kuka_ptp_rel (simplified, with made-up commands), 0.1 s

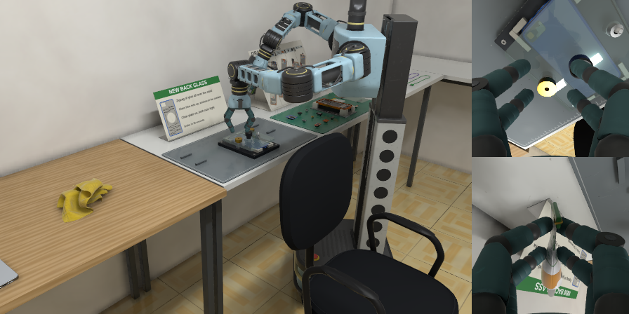R joints 117 53 -118 129 73 -60 -34, 466 -138 152, 44 16 -88, -40 92 -4, 0, tips 19 -4 129, 19 9 129, -19 13 129, -19 -11 130. L joints 81 50 -87 104 -97 88 -115, 469 201 84, 0 0 -100, -98 -19 0, 39, tips 19 28 131, 19 -28 131, -19 -27 131, -19 28 131. Torso joints 663. Base. Camera 301 1733 685, 11 -90 -43, -99 -12 0

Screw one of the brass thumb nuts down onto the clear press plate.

L: PTP_REL {A1 -0.29, A2 -1.42, A3 0.30, A4 0.02, A5 -0.27, A6 0.39, A7 10.86}
L: GRIP(39.6)
L: SET_middle({middle_x 0.0, middle_y -1.0, middle_z 0.1})
